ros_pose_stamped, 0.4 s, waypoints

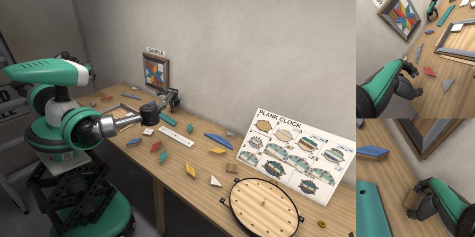R 724 -152 20, 0 0 -100, 84 55 0, 51, tips 16 12 124, 24 78 126, 6 77 125, -10 40 63, -21 40 56. L 405 416 187, 1 -1 -100, -86 51 -1, 36, tips 15 -21 125, 24 -72 126, 6 -72 125, -10 -40 66, -22 -40 59. Base. Camera -170 -952 764, 63 53 -57, 65 -76 2
right_pose: {position: {x: 0.7243, y: -0.1521, z: 0.0199}, orientation: {x: 0.476, y: 0.880, z: -0.002, w: 0.000}}
right_gripper: {position: 0.0508}
right_thumb: {thumb_x: 0.0155, thumb_y: 0.0116, thumb_z: 0.1245}
right_index: {index_x: 0.0236, index_y: 0.0775, index_z: 0.1255}
right_middle: {middle_x: 0.0061, middle_y: 0.0772, middle_z: 0.1253}
right_ring: {ring_x: -0.0097, ring_y: 0.0399, ring_z: 0.0630}
right_little: {little_x: -0.0211, little_y: 0.0395, little_z: 0.0561}
left_pose: {position: {x: 0.4050, y: 0.4156, z: 0.1872}, orientation: {x: -0.495, y: 0.869, z: -0.005, w: 0.001}}
left_gripper: {position: 0.0361}
left_thumb: {thumb_x: 0.0151, thumb_y: -0.0213, thumb_z: 0.1249}
left_index: {index_x: 0.0237, index_y: -0.0725, index_z: 0.1255}
left_middle: {middle_x: 0.0064, middle_y: -0.0723, middle_z: 0.1255}
left_ring: {ring_x: -0.0097, ring_y: -0.0404, ring_z: 0.0658}
left_little: {little_x: -0.0217, little_y: -0.0396, little_z: 0.0592}
base: {forward: 0.0000, left: 0.0000, turn_left: 0.000}

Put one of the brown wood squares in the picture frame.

right_pose: {position: {x: 0.7184, y: -0.1509, z: 0.0509}, orientation: {x: 0.479, y: 0.878, z: -0.002, w: 0.000}}
right_gripper: {position: 0.0358}
right_thumb: {thumb_x: 0.0162, thumb_y: 0.0232, thumb_z: 0.1233}
right_index: {index_x: 0.0229, index_y: 0.0706, index_z: 0.1245}
right_middle: {middle_x: 0.0061, middle_y: 0.0693, middle_z: 0.1234}
right_ring: {ring_x: -0.0097, ring_y: 0.0399, ring_z: 0.0589}
right_little: {little_x: -0.0211, little_y: 0.0406, little_z: 0.0541}
left_pose: {position: {x: 0.4050, y: 0.4157, z: 0.1872}, orientation: {x: -0.495, y: 0.869, z: -0.005, w: 0.001}}
left_gripper: {position: 0.0359}
left_thumb: {thumb_x: 0.0153, thumb_y: -0.0205, thumb_z: 0.1249}
left_index: {index_x: 0.0237, index_y: -0.0724, index_z: 0.1256}
left_ring: {ring_x: -0.0097, ring_y: -0.0402, ring_z: 0.0651}
left_little: {little_x: -0.0215, little_y: -0.0394, little_z: 0.0585}
